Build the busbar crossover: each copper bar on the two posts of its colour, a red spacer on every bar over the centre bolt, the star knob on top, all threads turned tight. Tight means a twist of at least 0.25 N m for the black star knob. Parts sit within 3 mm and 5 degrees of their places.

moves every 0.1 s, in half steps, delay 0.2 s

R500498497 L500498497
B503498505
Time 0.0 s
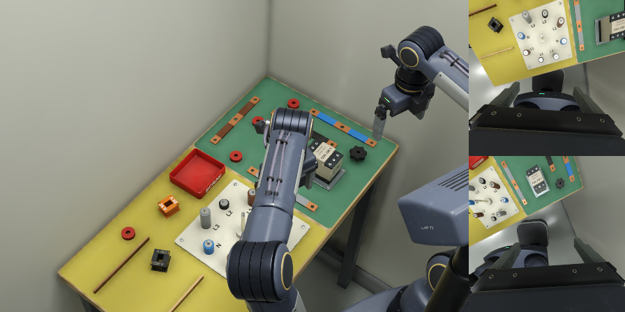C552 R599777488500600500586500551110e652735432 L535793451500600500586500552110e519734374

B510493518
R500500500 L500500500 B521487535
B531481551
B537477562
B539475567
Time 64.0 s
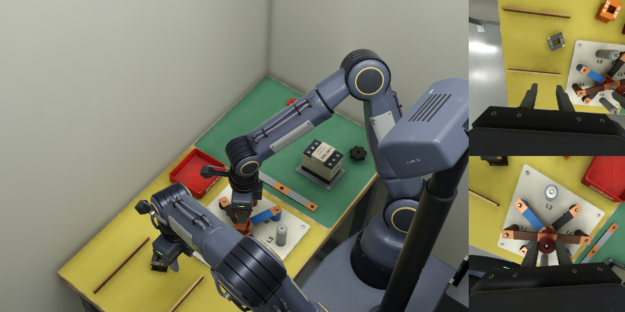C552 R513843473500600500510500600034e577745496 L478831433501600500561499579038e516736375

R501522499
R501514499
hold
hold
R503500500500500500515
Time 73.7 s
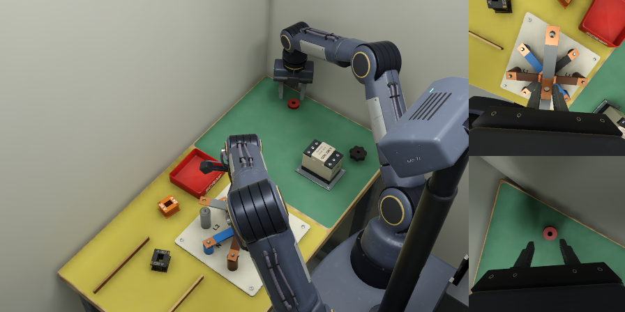C552 R550855585500600500600500490052e591764526 L513837473500600500526500597022e519738405

hold
L500496497
hold
R500498497500500500509 L500498497
R500498497500496500500 L500504497
R501500499500492500500 L500512497
R501506501500484500500 L500516497
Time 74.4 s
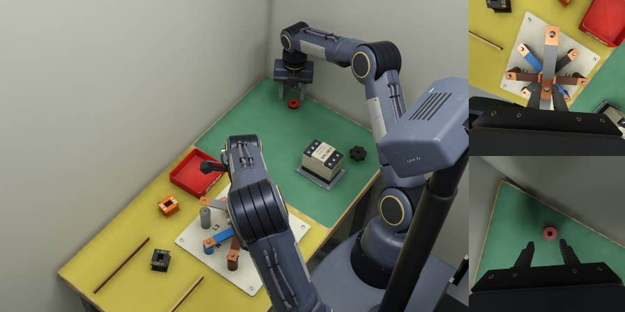C552 R550855585500600500600500490052e591764526 L513837473500600500526500597022e519738406

R501516504500480500500 L500520497
R503532503500486500500 L500522497
R503542500 L500522497
R500538497 L500520497
R500526497 L500518497
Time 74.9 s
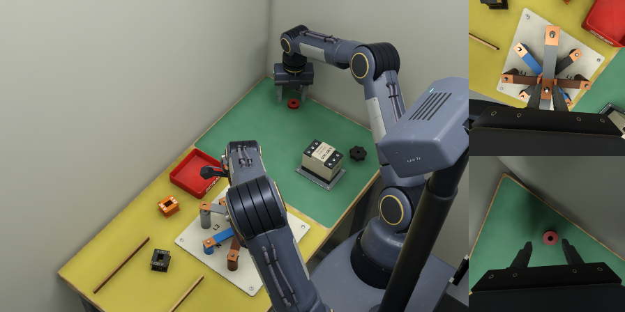C552 R551860586500600500600500503061e591767527 L513843473500600500526500597022e518739408

R500512497 L500514497
R501504499 L500508497
L500504497
hold
R500498497
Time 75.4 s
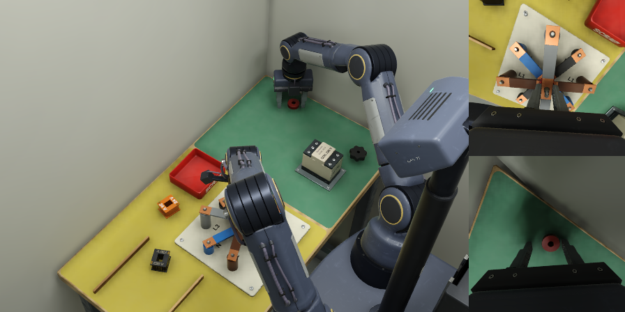C552 R551866587500600500600500503061e590770529 L513847473500600500526500597022e518740411

R500498497500500500460
R500498497500500500460
R500498497500500500460
R500498497500500500460
R500498497500500500461
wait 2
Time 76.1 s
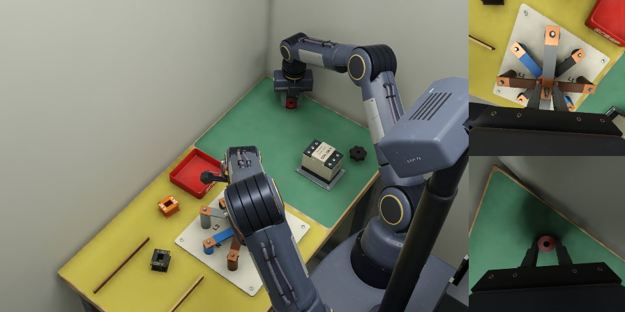C552 R551866586500600500600500503033e590770529 L513847473500600500526500597022e518740411

hold
hold
hold
L500500497500500500515
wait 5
R500488497 L500490497501500501533
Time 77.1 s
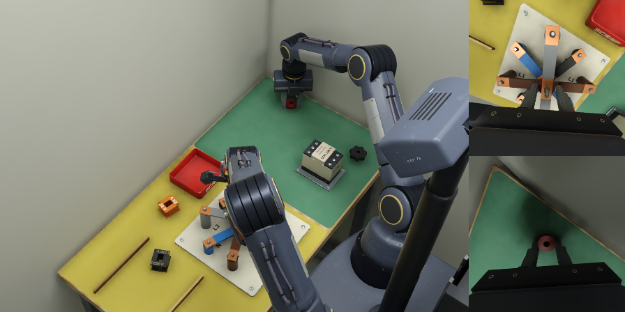C552 R551866586500600500600500503033e590770529 L513847473500600500526500597037e518740411

R499472496 L500474497
R496444493 L491452490
R495416488 L474430478
R492396483501496501500 L453432461
R488392470500492500500e518456467 L433454445
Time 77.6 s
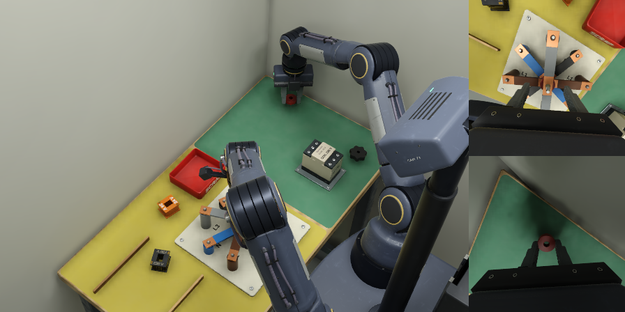C552 R550858586500600500600500503033e590767528 L512841472500600500526500597070e518739407

R482406448500486500500 L419476436
R475422425500478500500 L409488431
R471448407500472500500 L411494430
R467472397499468499500 L412496431
R468488391499464499500 L416496436
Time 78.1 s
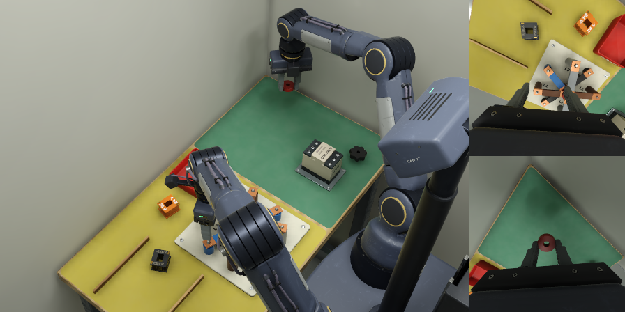C552 R546834573499600501599500515033e595754518 L492831457500600501526500597070e516736392

R466496387500462500500 L424496442
R466498387500462500500 L440496452
R466498387500462500500 L453496464
R468498391500464500500 L468496475
R468500391499464501500 L480496481
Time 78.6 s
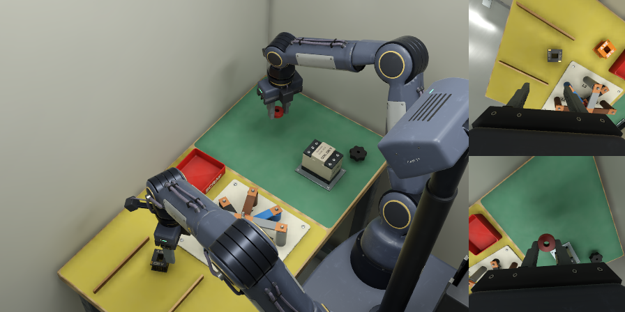C552 R537832545500600501588500547033e599745507 L473831442500600501526499597070e513737384

R468500388497462500500 L486498488
R468498388499462499500 L493498493
R466498390500464500500
R468500391500464500500 L501498499
R468500388499462501500e475500493
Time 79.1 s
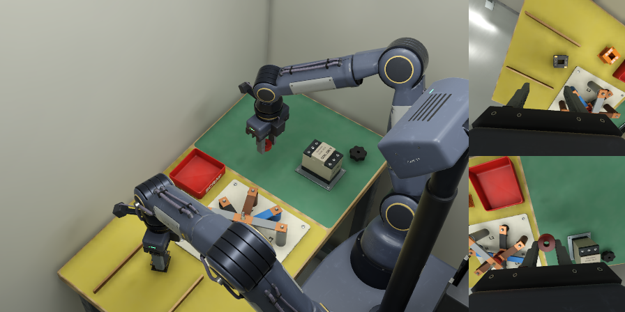C552 R528832516500600501568499573033e598741501 L469830439500600500526500597070e512737383

R468498391499462501500e470502495
R469498395500466500500
R473500403500468500500
R478500417500472500500
R480498428499476501500
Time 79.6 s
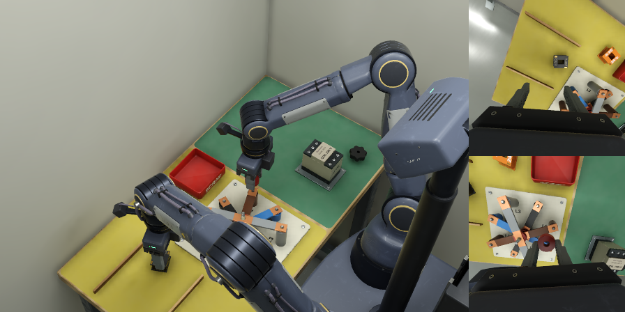C552 R520832488500600501541499591033e591740497 L469830439500600500526500597070e512737383

R484500447499482501500
R489508459500486500500
R494512473500490500500
R498516486
R502514496
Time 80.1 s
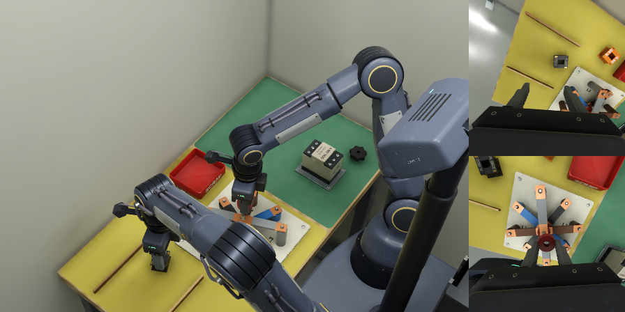C552 R515834473500600501524499597033e583741494 L469830439500600500526500597070e512737383

R501512499
hold
R503504500
R503500500
hold
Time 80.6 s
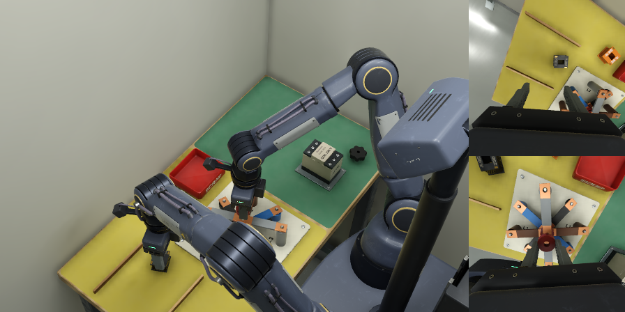C552 R515837472500600500523500597033e581742494 L469830439500600500526500597070e512737383

hold
hold
hold
R504500502 L504500502
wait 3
R500504500 L501498499
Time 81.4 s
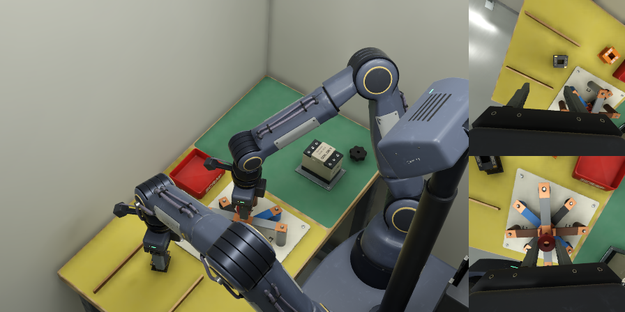C552 R515837472500600500523500597033e581742494 L469831439500600500526500597070e512737383

R500510500
R500516500
R500520500
R501520499
R503520500
R503520500
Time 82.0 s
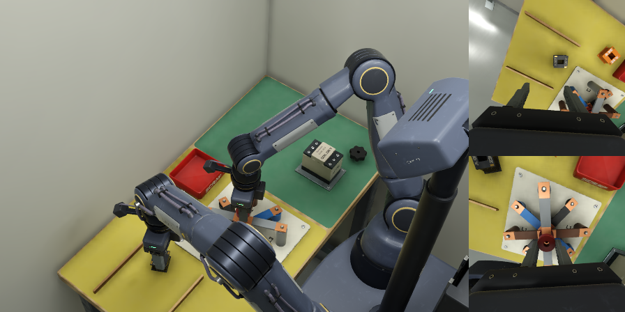C552 R515840472500600500523500597033e579743495 L469830439500600500526500597070e512737383

R503522500
R501516499
R501508499
hold
R503502500
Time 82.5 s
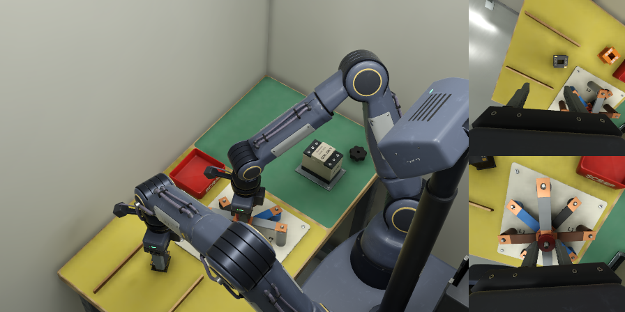C552 R515846473500600500523500597033e577744495 L469830439500600500526500597070e512737383

hold
R503502500499500499500
hold
hold
R503502500500500500515
hold
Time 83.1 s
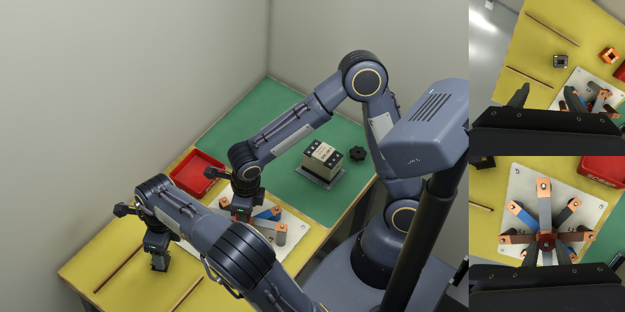C552 R515846473500600500523500597033e576745495 L469830439500600500526500597070e512737383

hold
hold
R501496499500500500517
R503482500
R507464502
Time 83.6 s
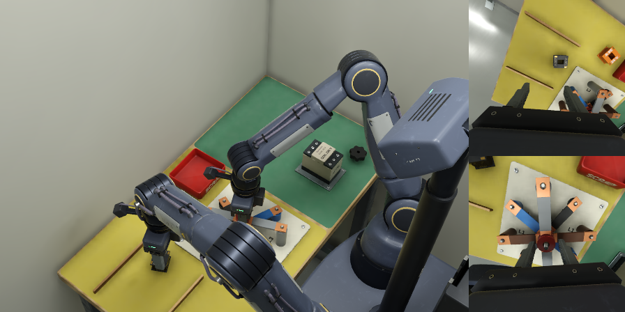C552 R515846473500600500523500597054e576745495 L469830439500600500526500597070e512737383

R523444517
R544434533
R566450551
R582474563
R591492569
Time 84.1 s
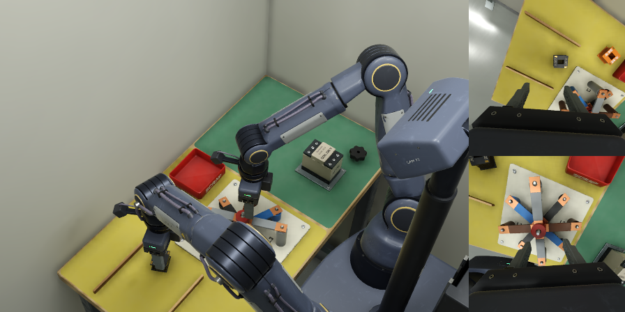C552 R521835477500600500523500597065e586741495 L469830439500600500526500597070e512737383

R589498570500502500500
R588500569
R589500567
R589498567
R591498569
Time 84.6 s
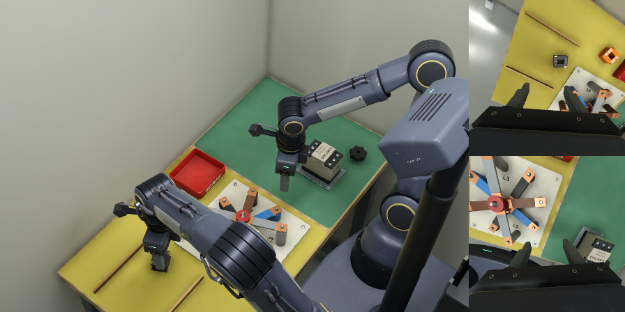C552 R543833496500600500523501597065e610736493 L469830439500600500526500597070e512737383

R588500569
R588500569
R588500569
R591498569
R589502570
